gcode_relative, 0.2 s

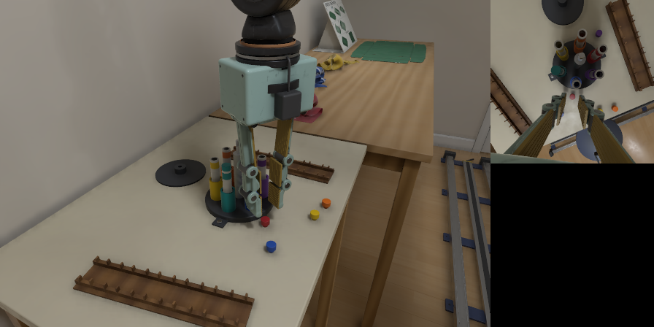R 680 5 67, 0 0 -100, -53 -85 0, 33. Camera 497 432 407, 40 -77 -50, -89 -45 -2

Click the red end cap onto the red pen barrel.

G91 G1 X0.2 Y0.0 Z-6.4
